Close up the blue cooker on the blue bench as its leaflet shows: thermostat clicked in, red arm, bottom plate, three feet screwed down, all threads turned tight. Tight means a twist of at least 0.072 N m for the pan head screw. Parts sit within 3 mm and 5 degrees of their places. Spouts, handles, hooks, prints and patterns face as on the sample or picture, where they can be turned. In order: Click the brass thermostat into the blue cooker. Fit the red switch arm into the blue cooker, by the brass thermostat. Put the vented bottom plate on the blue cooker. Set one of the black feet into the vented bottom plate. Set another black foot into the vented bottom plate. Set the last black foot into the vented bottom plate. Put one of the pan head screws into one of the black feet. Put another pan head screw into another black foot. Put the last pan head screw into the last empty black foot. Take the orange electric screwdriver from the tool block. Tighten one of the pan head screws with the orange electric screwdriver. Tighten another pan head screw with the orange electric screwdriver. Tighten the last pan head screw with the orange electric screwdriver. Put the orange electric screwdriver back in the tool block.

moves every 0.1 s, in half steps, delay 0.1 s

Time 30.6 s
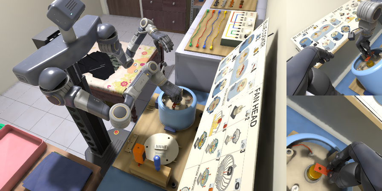C545 R527701435511599496585488449000t515538624i524551626m507553625r490543555l478542551e460663382 L516668507530579446462562569096t515512623i521394624m504394625r487393622l472396602e449705546

R496508498
R498510498
R498510498
R498510498
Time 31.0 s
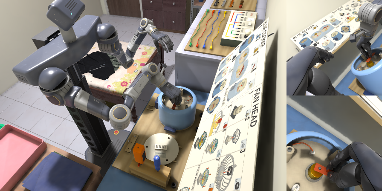C545 R527703435511599496585488449000t515538624i524551626m507553625r490543555l478542551e459664382 L516668507530579446462562569096t515512623i521394624m504394625r487393622l472396602e449705546

R498508500
R496506500
R496504500
hold
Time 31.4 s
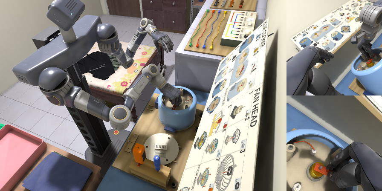C545 R527705435511599496585488449000t515538624i524551626m507553625r490543555l478542551e459665382 L516668507530579446462562569096t515512623i521394624m504394625r487393622l472396602e449705546

hold
hold
Rt503514495m499493496
Li501500500r500507501l500501501
Li502500500m501500500r500533498l502518507
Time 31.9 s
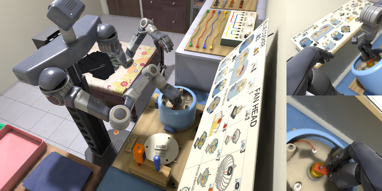C545 R527705435511599496585488449000t515538624i524551626m507552625r490543555l478542551e459665382 L516668507530579446462562569096t515512623i521394624m504394625r488395622l472396602e449705546

Lm502500500r502561474l505549500
Li502500500r502553453l507562474
Lr504528453l505542452
Lr502506474l503514463
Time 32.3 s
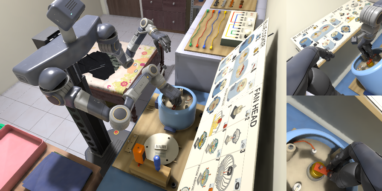C545 R527705435511599496585488449000t515538624i524551626m507552625r490543555l478542551e459665382 L516668507530579446462562569096t515512623i524395624m506394625r490459578l478462579e449705546

Lr500501492l500498483
Lr500500495l500499494
Rt502508498i499496499m499496498 Lt500495501i500508501m500505500
R498496498t500501500i500499500m500499500
